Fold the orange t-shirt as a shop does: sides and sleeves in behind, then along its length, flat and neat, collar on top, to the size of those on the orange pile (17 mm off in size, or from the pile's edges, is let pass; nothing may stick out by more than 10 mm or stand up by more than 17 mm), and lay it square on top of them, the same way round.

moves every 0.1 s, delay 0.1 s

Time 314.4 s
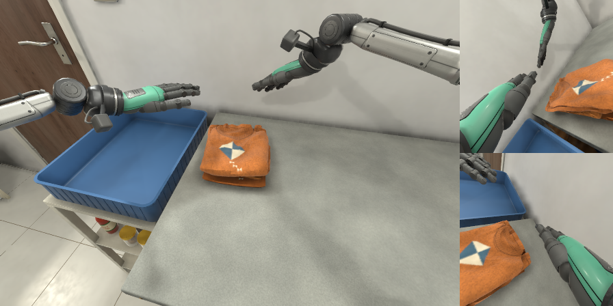C544 R530573372489598484454509588030t556604574i527645595m505653602r483642601l461620588e589528283 L462578362537589528429546447029t556396574i526357597m504347602r482355598l460377585e384538263 E502532

Rt523463524i496484516m499483514r501494505l501501499
Rt509434540i495468524m499468519r503484513l504496504
Rt472413544i496468520m499465516r504471518l508490509
Rt440420528i498478512m500474510r503476513l509487510
Rt451448509i499491504m500484503r502481508
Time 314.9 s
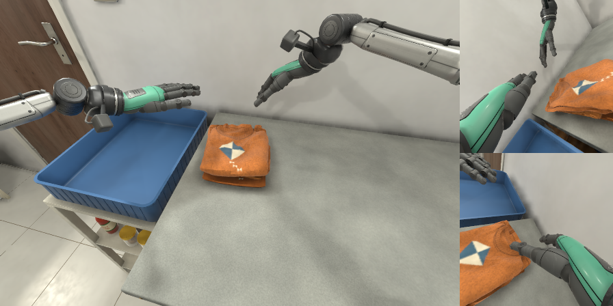C544 R530573372489598484454509588073t559527621i522611622m504618623r486620617l467611597e590528283 L462578362537589528429547447029t556396574i526357597m504347602r482355598l460377585e384538263 E502532

Rt474473498m500492502l503495503
Rt491490497m500496500l501498502
Rt493496498l501498502
Rt495499500l501499501 Lt507504502i500503503m500501501
Rl501500500 Lt521527517i498513513m500510509r501504504l500501501
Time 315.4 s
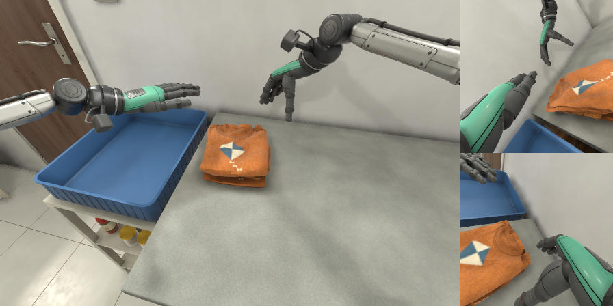C544 R530573372489598484454509588096t517488623i521606624m504606625r488607622l471604603e590528283 L462578362537589528429547447029t556396574i526357597m504347602r482355598l460377585e384538263 E502532

Rt499500500 Lt517557535i496524520m500524517r502514512l503505506
Lt488582545i495532522m500537519r504523517l507511512
Lt443590533i497523514m500536514r504525516l509513513
Lt448562516i499514507l508513511
Lt462534500r501516507l505508506
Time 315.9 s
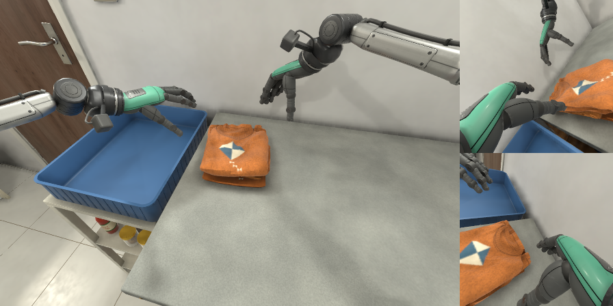C544 R530573372489598484454509588096t515488623i521606624m504606625r488607622l472604602e590528283 L462578362537589528429546447087t541491626i521390623m504389624r487381617l468389598e384538263 E502532

Lt487513497l503505503
Lt493505499
Ll501500500
Lt498500500l500500501
Ll500501501
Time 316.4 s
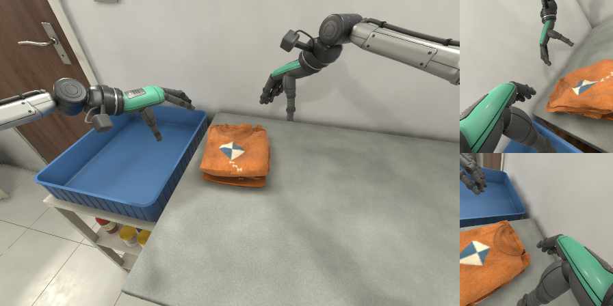C544 R530573372489598484454509588096t515488623i521606624m504606625r488607622l472604602e590528283 L462578362537589528429546447096t516512623i521394624m504394626r487393622l472395602e384538263 E502532

Ll500501500
Ll500499499
hold
hold
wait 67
R499501497503499500500t500508501i500493501m500498500r500497500l500499501 L503500499t500498501i500507502m500502500r500502500l500503502
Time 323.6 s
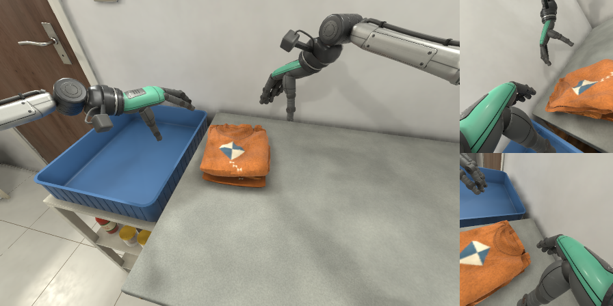C544 R530573372489598484454509588096t515488623i521606624m504606625r488607622l472604602e590528283 L462578362537589528429547447096t516512623i521394624m504394626r487393622l473399604e384538263 E502532

R499501496505497500500t500514501i500487501m500492500r500492500l500494503 L506500499500501500500t499493502i500513502m500508500r500508500l500508504
R499502494507496501500t500517501i500485501m500488500r500488500l500492504e501503500 L508501500500502500500t499488501i500516501m500511500r500511500l500511505
R498502494508496501500t500515500i500487500m500488500r500489500 L509501501500503500500t500487501m500511500r500511500l500510504
R497502494509495501500t500514500i500487500m500488500r500489500l500495502 L511502501500504501500t500490500i500510500m500511500r500511500l500511502
R497504494509494502500t500506500i500488500m500488500r500489500l500493503 L512502501500504501500t500491500i500511500m500512500r500511500l500510500
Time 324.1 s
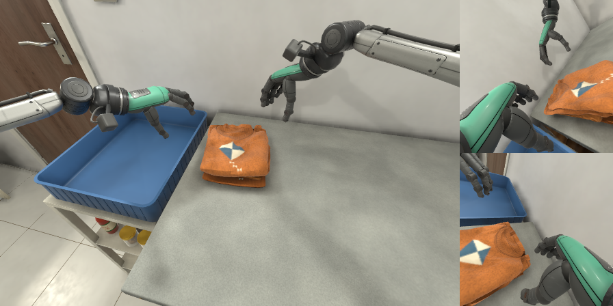C544 R529574372489599495449499586068t515507624i521588625m504593625r488594622l472596606e595529280 L466579363538589526427546450075t515499625i521411625m504406626r487406622l472411609e386539267 E502532

R498505494510494503500t500506500i500494500m500488500r500489500l500488503 L513503502500504500500t500490500i500510500m500512500r500511500l500503499
R498506494510493503500t500501500i500499500m500501500r500491500l501488502 L513504503500504500500t500491500i500504500m500511500r500511500l500502499
R497507494510493503500t500508500i500498500m500501500r500493500l501491500 L513506503500504501500t500492500i500502500m500505500r500505500
R497509495510493503500t500500501i500498500m500497500r500498500l500501500 L513505504500504501500t500501500i500503500m500501500r500504500
R498509495510493503500t500501500m500495500r500498500l500499500 L513506504500505501500t500495499i500506499m500502499
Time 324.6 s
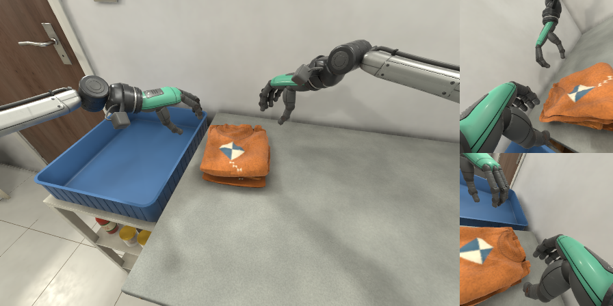C544 R527577370484598511439481577050t515516624i521579625m504585625r488579622l473581609e601534275 L472581366539589523423545455050t515486625i521421626m504421626r487420622l473419609e391542273 E502532

R498510495509492504500m500495500 L513507504499505501500t500498500i500501500m500501500
R498511496508492504500t500504499i500498500m500500499 L512508505499505501500t500494499i500501499m500502499e523506520
R498511496507493504500t500513498i500493499m500498499 L512507505500505501500t500499500i500497500m499500500
R498511496506493504500t500499500i500501500m500498500 L511508505500505501500
R498511496506493504500 L510509505500504501500t500502500
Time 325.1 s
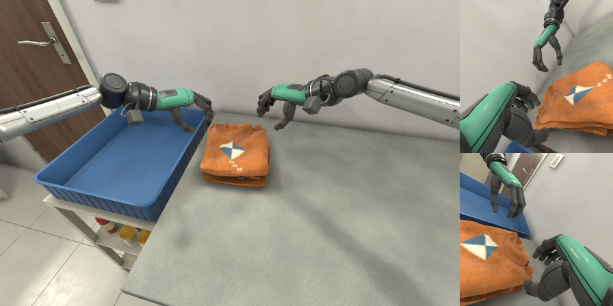C544 R526582369475594523431466564039t515523623i521574625m504579624r488578622l473581609e605542272 L479584369540590518418543462045t515483624i521424625m504422625r487422622l473419609e399543279 E502532

R499513497505493504500i500504501 L508509505500504500500
R499513498504494504500 L508509504500504500500t500501500
R499512498502494504500 L507510503500504501500
R499511497502495504500 L506509503500503501500
R499510497502496503500 L505507502500502500500
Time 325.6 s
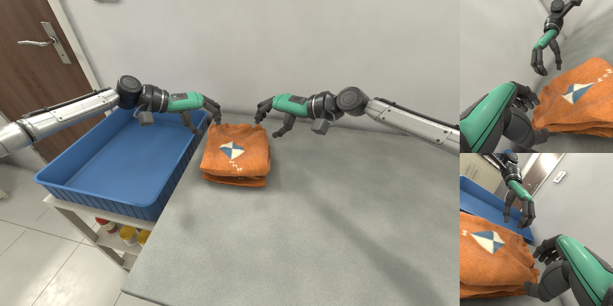C544 R525588369465590526427456553047t515516624i521578626m504578625r488578622l473581609e604551270 L483589372540591514415542469047t515484624i521422625m504422625r487422622l473419609e407547284 E502532

R499508498502497502500 L504506501500502500500
R500504498501498502500
hold
hold
hold
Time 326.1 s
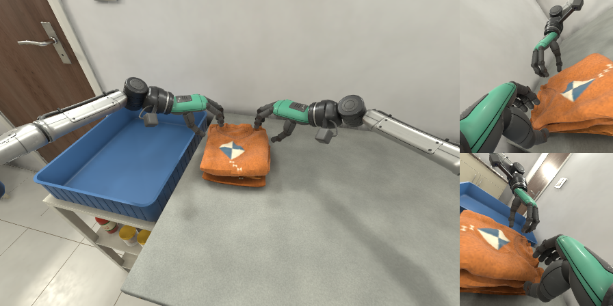C544 R525591369460588526427452549047t515516624i521578626m504578625r488578622l473581609e603555270 L485591373540591513414542471047t515484624i521422625m504422625r487422622l473419609e409548285 E502532

hold
hold
R499499499
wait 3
R500501498 L500501497501500499500
R500502497501501501500 L500502497501500498500
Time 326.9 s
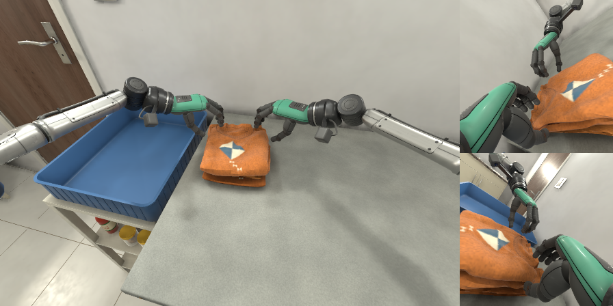C544 R524590369460588526427452549047t515516624i521578626m504578625r488578622l473581609e603555270 L485591373540590513414543471047t515484624i521422625m504422625r487422622l473419609e409548285 E502532

R500503497502501502500e493505504 L499502496501500497500
R500503497502501503500 L499502496502500497500
R501503498502501503500 L499503496502500496500
R501505497502501503500 L499503496501500495500
R500504498503501503500 L500503497501500495500
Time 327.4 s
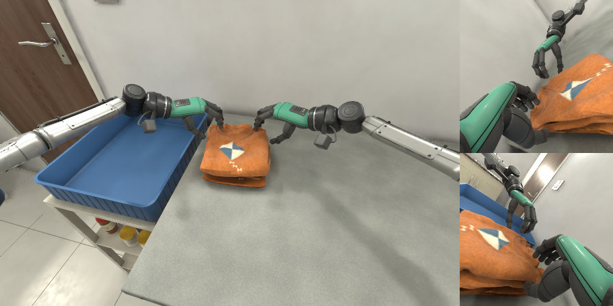C544 R524592369457585529430448549047t515516624i521578626m504578625r488578622l473581609e604557268 L485593373546587516417549472047t515484624i521422625m504422625r487422622l473419609e408552283 E502532

R499504497503500504500 L500503497502499496500e511515502
R498504497503500504500 L502503497502499495500
R497505498503500504500 L504503497502500495500
R495503500502500503500 L507502497
R493502500 L508501497501500498500
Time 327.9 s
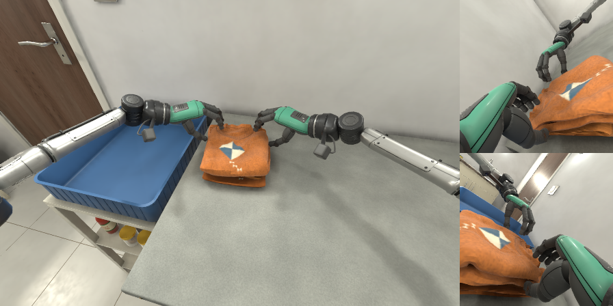C544 R523594369451580534434441546047t515516624i521578626m504578625r488578622l473581609e603563266 L486594373553583518422556473047t515484624i521422625m504422625r487422622l473419609e408558282 E502532

R491501500501500501500 L509500498
R491500500 L508500498e518507507
R492500501 L507499499e518506507
R493499501 L506500498e516504507
hold
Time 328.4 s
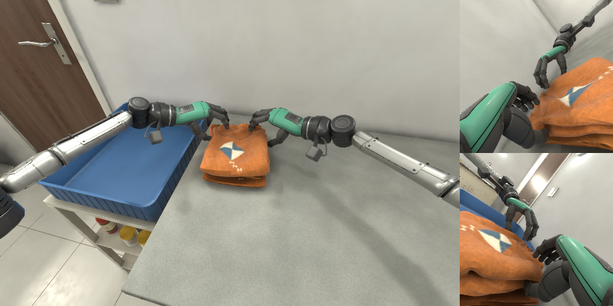C544 R519595370450579534435439546047t515515624i521578626m504578625r488578622l473581609e600564268 L490594373554582519423558474047t515484624i521422625m504422625r487422622l473419609e411560282 E502532

hold
R500500498t500501501
L500500498
hold
Rt500506500i500494500m500495501r500494500l500496500 Lt500494500i500505500m500505500r500506500l500507500
R501500498t500511499i500488499m500489500r500488500l500490500 L498500497t500489500i500511500m500511500r500512500l500512500
R502500497t500503499i500497500m500498500r500494500l500493500 L496500497t500495500i500505500m500505500r500505500l500505500
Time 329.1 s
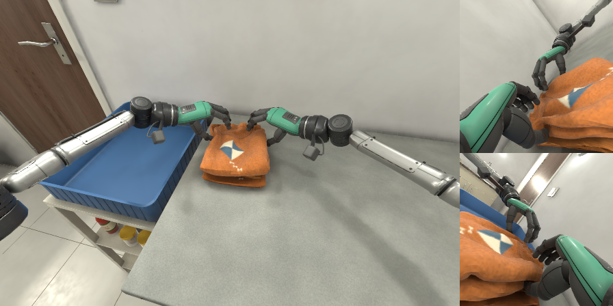C544 R519595370450580534435439546042t515518625i521575626m504575626r488575622l473578609e600564268 L491594373554582519423558474042t515482624i521425625m504425625r487425622l473423609e411560282 E502532

R502499496t501508498i500496499m500498499r500495500l500493500 L495500497t501494499i500502500r500504500l500504500
R502498497t500501500i500498500m500497500r500497500l500499500 L496500497t500499500i500501500m500502500r500503500l500502500
R503498497t500503500i500495500l500496500 L495499497t500497500i500504500m501505500l500504500
R503498497t500502500m500495500 L495499497t500497500i500504500
R502498496t500504500 L495499497t500496500i500502500m500501500r500503500l500504500
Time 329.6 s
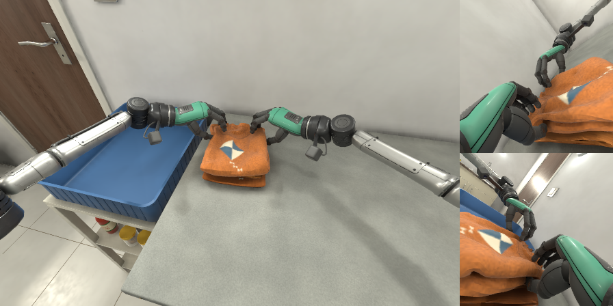C544 R520594369450580534435439546028t515524624i521567625m504568625r488566622l473570610e601563267 L488594372554582519423558474028t515475624i521432625m504432625r487433622l472431609e409560281 E502532

R502498497t500505499i500497499r500495500l500495500 L496500498t501489498i499505499m500502499r500504500l500504500
R502498497t501513497i500493498m500497499l500495500 L496500498t500499500i500501500m500501500r500501500l500501500
Rt500499500i500501500m500501500r500501500l500501500 Lt500495499i500504500m500503500r500504500l500504500
Rt500504500i500498500m500498500r500498500l500498500 L499499498t499504501i500499501m500500501r500497500l500497500
Rt501508498i500496499m500497499l500497500
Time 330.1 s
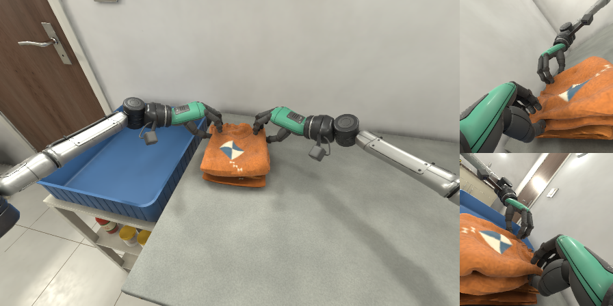C544 R521593368450580534435439546018t515531623i521563624m504566625r488564622l472566610e602563267 L487594372554582519423558474018t515468624i521436625m504435625r487437622l472435609e408560281 E502532

Rt501513496i500493498m500495499 Li500498500m500499500
Rt501507498i500495499r500497499l500497500
Rt500499501i500499501r500497500l500498500
Rt499495502i500501501m500500501l500498500
Rt499495502r500498500
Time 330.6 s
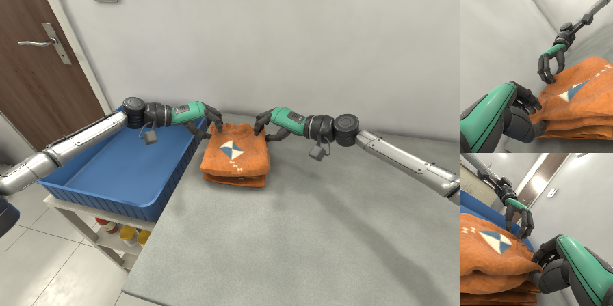C544 R521593369450580534435439546006t516539622i521558624m504561624r488559622l472561610e602563267 L487594372554582519423558474022t515472624i521434625m504434625r487433622l472431609e409560281 E502532

Rm500500501r500498500l500498500
Rt500497501
Rr500498500l500498500
Rt500502500i500499500m500498500 Lt500495500i500505500m500505500r500506500l500505500
Rt500505499i500497500m500498499
Lt500495500i500505500m500505500r500506499l500505500
Rt500504499i500497500m500498500r500499500l500499500 Lt500495500i500505500m500505500r500506499l500505500
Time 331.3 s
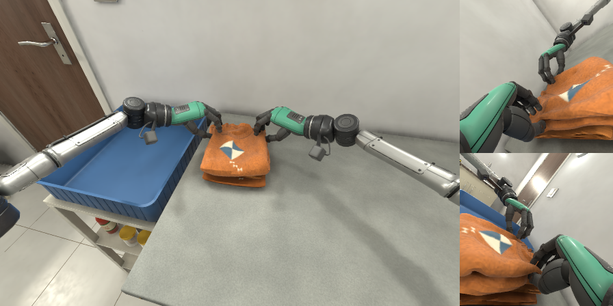C544 R521593369450580534435439546007t515537623i521558624m504559625r488556622l472558610e602563267 L487594372554582519423558474014t515468624i521439625m504439625r487439622l472436609e409560281 E502532

Rt500503499 Lt500496500i500505500m500505500r500506500l500505500
Rm500498500r500498500l500499500 Lt500496500i500505500m500505500l501505500
Rt500503499i500498499l500498500 Lt500495500i500505500m500505500r500505500l501505500
Lt500495500i500506500m500505500r500506500l500505500
Lt500494500i500506500m500505500r500506500l500505500
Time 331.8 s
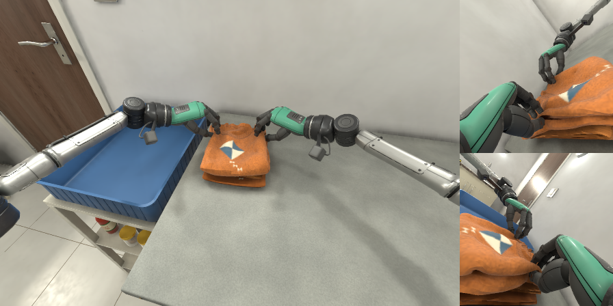C544 R521593369450580534435439546003t515539622i521556624m504558625r488554622l472556610e602563267 L487594372554582519423558474002t515462625i521445626m504446626r487446622l473443609e409560281 E502532

Rm500499500 Lt500493500i500507499m500506500r500506500l500505500
Lt500491499i500507498m500506499l500505500
Lt501492498m500503499l500504500
Lt501486496i499509497m500504498
Lt502483495i498511496m501506497
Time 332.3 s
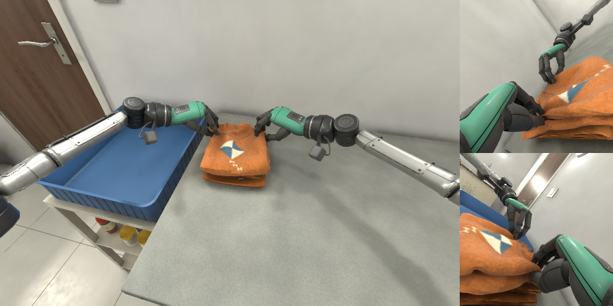C544 R521593369450580534435439546003t515539622i521556624m504557625r488554622l472555610e602563267 L487594372554582519423558474000t514463626i522448626m504449627r487453622l472451609e409560281 E502532

Rr500499500
hold
Lm500506497
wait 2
Ri499498500 L499499497t502483495
R500498499 L499498498
R500497499 L498497498
R500496499t501503499i500497499m500499499 L498495499
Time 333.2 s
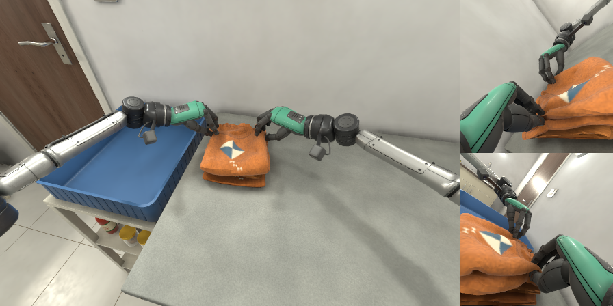C544 R521593369450580534435439546003t515539622i520556625m504557625r488553622l472555610e602563267 L486593372554582519423558474000t514462626i522448626m504449627r487453622l472451609e408560281 E502532

R500496499 L497494499
R500496499 L497494499
R500497500m500499500 L497494499
R501496501 L497495501
R501496502 L498496502
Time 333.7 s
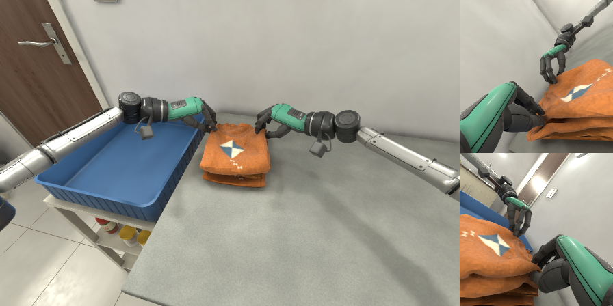C544 R521591369450580534435439546002t515539622i521555625m504556624r488553622l472555610e602562267 L485590373554582519423558473000t514462626i522448626m504449627r487453622l472451609e408558281 E502532

R501497503t500504500 L499496502
R500498503 L499496502
R500498503 L499498502
R500498502t500504499i500496499m500498500r500499500l501499500 L500499501
Rl501498500 L500499500
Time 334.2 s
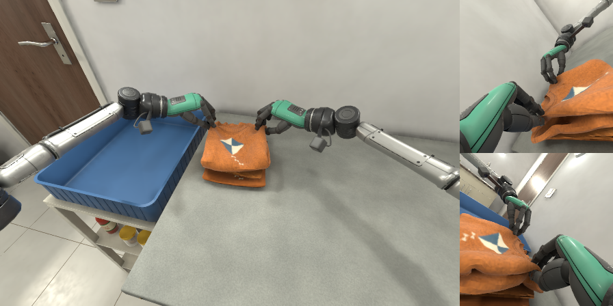C544 R521590372450580534435439546002t515540623i521556625m504556625r488553622l472555610e600562269 L485589376554582519423558474000t514462626i522448626m504449627r487453622l472451609e410558283 E502532

Rt500504499r500498500
Rt500505498m500498499
hold
Rl500499500
Ri500495499
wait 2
R500498499 L500498498
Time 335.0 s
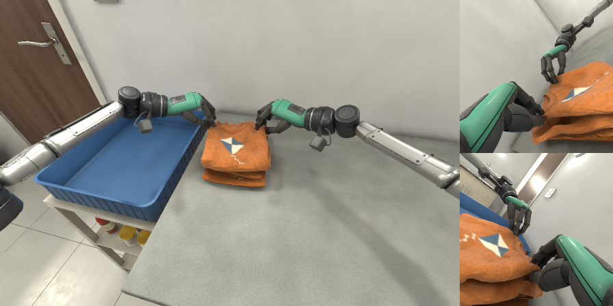C544 R521590372450580534435439546001t515539623i521555625m504555625r488551622l473552610e600562269 L485589376554582519423558474000t514462626i522448626m504449627r487453622l472451609e410557283 E502532

R500496499 L500496498
R500494499 L500494498
R500493499 L499493498
R500493499 L500493498
R500494499 L500494499
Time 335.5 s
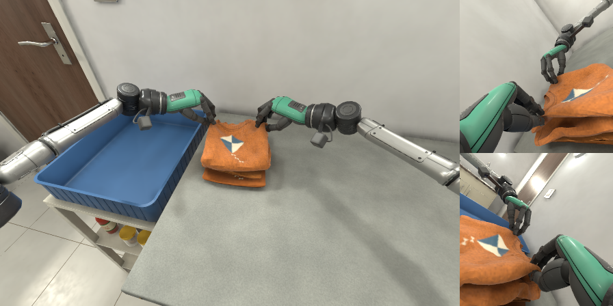C544 R521587372450580534435439546001t515539623i521555626m504555625r488551622l473552610e601560269 L485586376554582519423558474000t514462626i522448626m504449627r487453622l472451609e410556283 E502532

R500496500 L500496500
R500497501 L500497500
R500499502e490499510 L500499500
R501501503e489500510 L500501501
R502502503e487503510 L500502502
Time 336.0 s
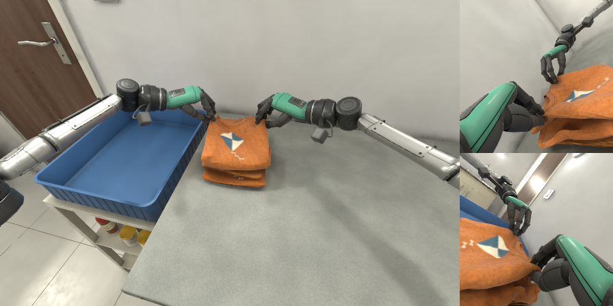C544 R522586374450580534435439546001t515539623i521555626m504555625r488551622l473552610e600559271 L485585378554582519423557474000t514462626i522448626m504449627r487453622l472451609e411556284 E502532

R501502503 L500501502
R501503503 L500502501
R500503502 L500503500
hold
hold
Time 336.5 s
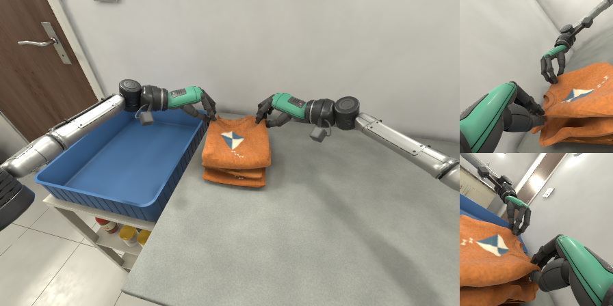C544 R522587376450580534435439546001t515539623i521555626m504555625r488551622l473552610e598560272 L485586380554582519423558474000t514462626i522448626m504449627r487453622l472451609e414556285 E502532

hold
R501501498 L500501497
R501503499 L500503498
R500505500 L500504498
R500505500 L500505498
R500506499 L501506497
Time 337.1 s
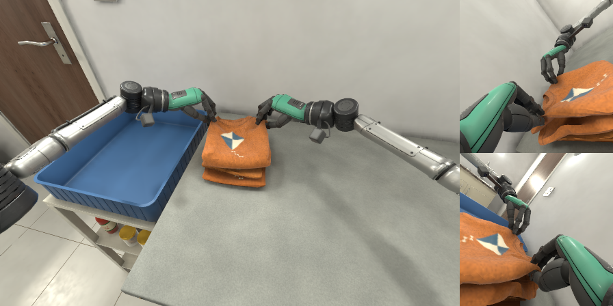C544 R522589377450580534435439546001t515539623i521555626m504555625r488551622l473552610e597561272 L485588380554582519423558474000t514462626i522448626m504449627r487453622l472451609e415557286 E502532

R500506499 L501507497
R500507500 L500507498
R501507500 L500506498
R501507500 L501505497
R500506500 L501505497
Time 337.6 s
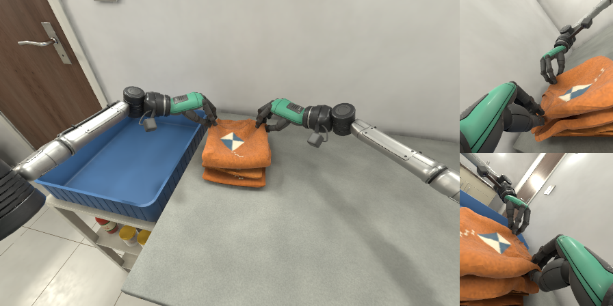C544 R522593378450580534435439546001t515539623i521555625m504555625r488551622l473552610e596563272 L485591380554582519423558474000t514462626i522448626m504449627r487453622l472451609e417558286 E502532

R500504499 L500505497
R500503499
L500501497
hold
R501500498
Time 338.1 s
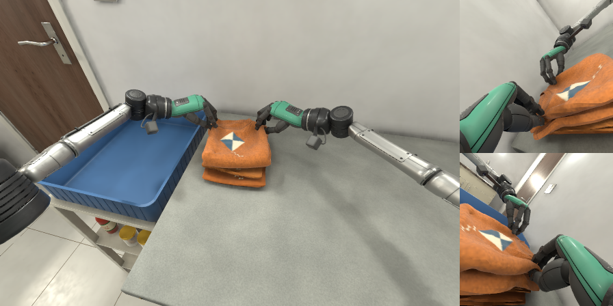C544 R522594378450580534435439546001t515539623i521555625m504555625r488551622l473552610e595564272 L485593381554582519423558474000t514462626i522448626m504449627r487453622l472451609e418559286 E502532

hold
hold
R500499498
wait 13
Rt500502499i499499499m500501500r499503500l499503500 Lt502487496i499506498m500502498r500496500l499497501
Rt500491501i500509500m500510501r500509500l498513501 L501499496t501502499i500493501m500489500r499485502l498486502
Rt500480501i500520500m500519500r500520501l499523501 L502498497t501517499i500479500m500478500r500473501l499474501
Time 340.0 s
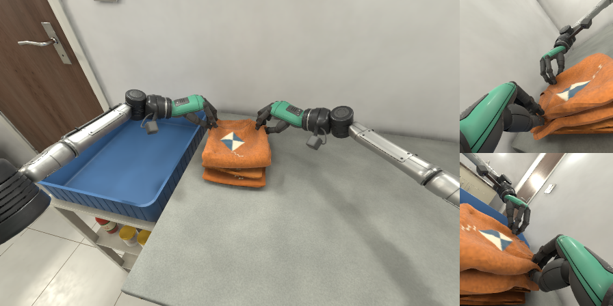C544 R522594378450580534435439546005t515538623i521557625m504558625r487554622l472556610e595564272 L486593381554582519423558474000t514462626i521447627m503447626r487448622l471447610e418559286 E502532

R499499499t500478501i500521500m500516500r500523500 L502498497t501523498i500476499m501474500r499473501l501473499
R499498499m500513500r500516499 L502497497m501483499r501484499
R499498499r500509499l501508498 L501497497t500510499r501493498
R500497498 L500497497m500498499
R501497498r500502500l501504499 L499497497l501499500
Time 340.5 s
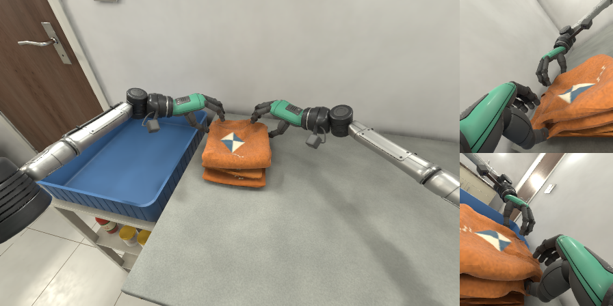C544 R522594379450580534435439546046t515516624i521577625m504577625r487577622l472579609e594564273 L486592381554582519423558474047t515484624i521423626m504423625r487423622l472420609e418558286 E502532

R503497498 L498497497r500499500
R504498497 L496497496
R505497497 L494497496
R506497496 L493497496e511493507
R507497496 L493497496e511493507
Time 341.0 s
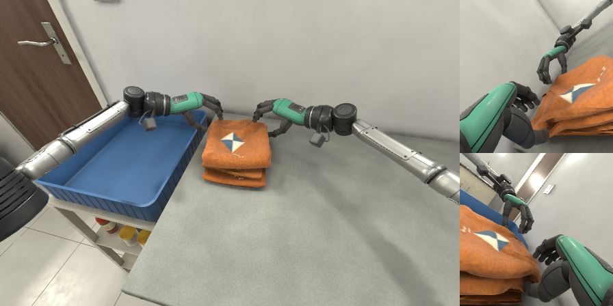C544 R524592378450580535435439546047t515516624i521578625m504578625r487578621l473580609e596563272 L484591381554582519423558474047t515485624i521423626m504422625r487422621l473419609e417557286 E502532

R507498496 L493496496500500500500e511496506
R506498497 L494498495
R505498497 L495498496
R503497498 L496497497
R502498498
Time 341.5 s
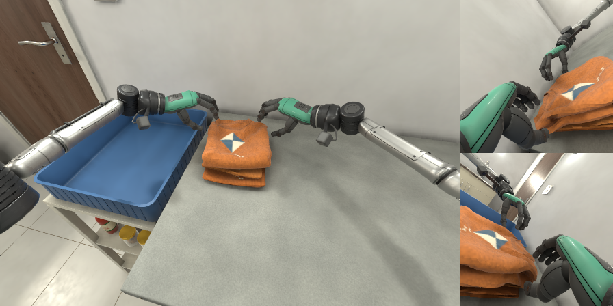C544 R527591378450580534435439546047t515516624i521578625m504578625r487578621l473580609e598563271 L481590381555582518423558474047t515485624i521423626m504422625r487422621l473419609e415556286 E502532

R501498498
hold
hold
hold
R500499494t500495500i500506500m500506500r500506500l500506500 L499499493t500505500i500494500m500495500r500494500l500495500
R500498489t500494500i500507500m500507500r500507500l500505500 L498498489500499500500t500506500i500493500m500493500r500493500l500496500
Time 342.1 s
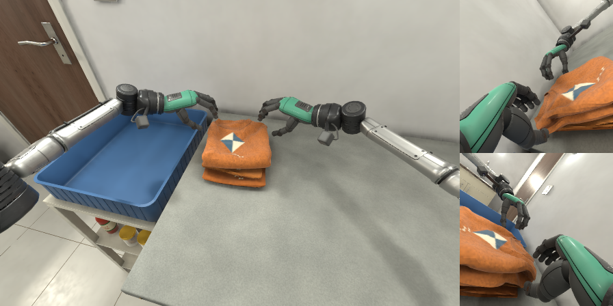C544 R527591377450580534435439546049t515515624i521579625m504579625r487579622l472582609e598563270 L481589380555582518423557474049t515485624i521421626m504421625r487421622l473418609e414556285 E502532

R500497485 L498498486501498499500l500496500
R500496483500501500500l500502500 L498499484501497499500l500498500
R500497482e506497495 L497499482501496499500l500498500
R500498480500501500500 L497499481501496499500
R500497478501501500500 L498499479500497498500
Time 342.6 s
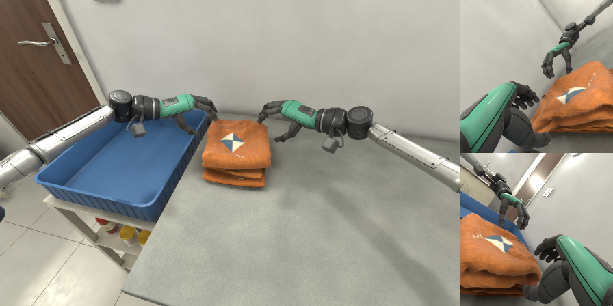C544 R528589369451579535436439547060t515510624i521584625m504584625r487585621l472587609e605561265 L480589373555581523425559470060t515490624i521416626m504415625r487415621l472413609e403558278 E502532

R500498476 L499500478500497498500
R499499476500501501500 L498500477501496498500
R498499476500502501500 L498500477501495498500
R498501476501502501500 L499501477501495498500
R498502476 L500502477501495498500e490500489
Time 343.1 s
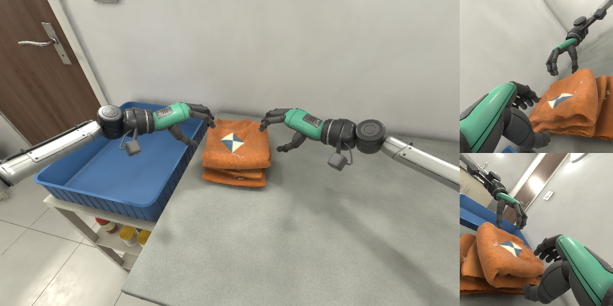C544 R527589357451578538438438548060t515510624i521584625m504584625r487585621l472587609e613559256 L479589362555578528430562465060t515490624i521416626m504415625r487415621l472413609e392559268 E502532

R498503477501501501500 L501504477501495499500
R498503478501502501500 L501505479501495499500
R498504479500502501500 L501507480501496499500
R497505481500502500500 L501507481501496498500
R497506483501502500500 L502507483501496499500
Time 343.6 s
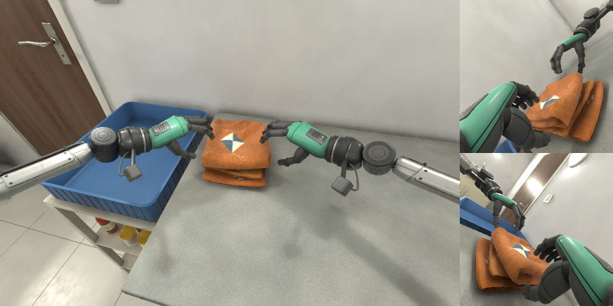C544 R526591346451577540440437549060t515510624i521584625m504584625r487585621l472587609e618556249 L480591351555576534435564460060t515490624i521416626m504415625r487415621l472413609e385559259 E502532

R497504485501502501500 L502507485500496499500
R498504487 L502506487500497499500
R498503490500501500500 L501504489501498499500
R498503493 L501502494
L500502497500499500500
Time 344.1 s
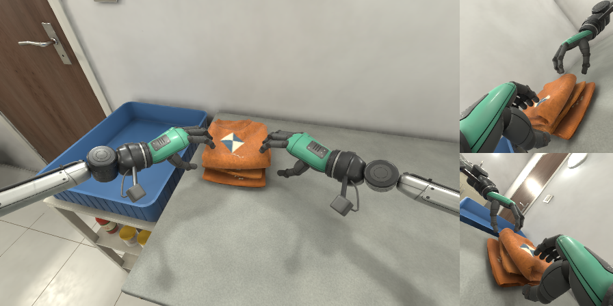C544 R525593341451577542442436550060t515510624i521584625m504584625r487585621l472587609e620554246 L481594346554575538438566457060t515490624i521416626m504415625r487415621l472413609e383559255 E502532

hold
L500500499
Rt500504500i500497500m500497500r500497500l500497500 Lt500497500i500502500m500503500r500503500l500502500
R499502500t500510500i500491500m500492500r500492500l500492500 L500503499t500491500i500508500m500508500r500509500l500508500
R499505501t500513500i500488500m500488500r500488500l500488500 L501507499t500488500i500512500m500512500r500512500l500511500
R499507501t500507500i500492500m500492500r500492500l500494500 L502509500t500489500i500512500m500512500r500511500l500510500
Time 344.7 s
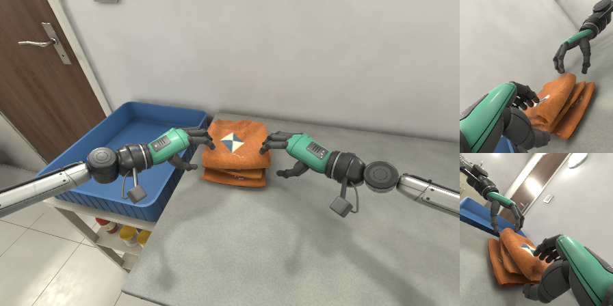C544 R525594341451577542442436550048t515516624i521579625m504579625r487580622l472581609e619556246 L481595346554575538438566457050t515485624i521421626m504420625r487421622l472419610e384560255 E502532

R498507500t500505500i500498500m500499500r500495500l500495500 L502509501t500496500i499502500m500501500r500505500
R497506500t500499500i500499500m500498500l500499500 L502508500t500501500i500502500m500501500l500501500
R497505500t500502500i500497500m500496500r500497500l500496500 L502506499t500501500i500501500r500502500l500503500
R498504500t500504500m500498500r500495500l500495500 L502506500t501492499i500507499m500504500r500506500l500506500
R498504500t501513498i500493499m500496499r500495500l500495500 L502505500t500498500i500502500m500502500r500501500l500501500
